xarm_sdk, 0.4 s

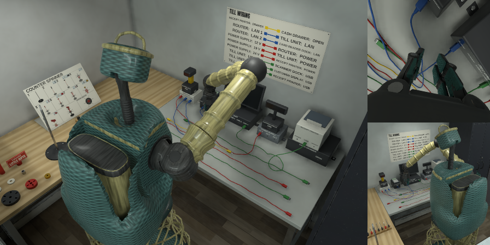R 759 40 85, 3 2 -100, 41 -91 -1, 32. Base. Camera -584 -715 1314, 62 44 -65, 56 -83 -3
arm.set_servo_cartesian([759.4, 39.5, 85.0, -179.7, -2.1, 24.3])
arm.set_gripper_position(247)
base.move(0.0, 0.0, 0.0)

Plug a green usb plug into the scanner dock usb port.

arm.set_servo_cartesian([732.9, 71.2, 84.4, -179.0, -3.0, 40.7])
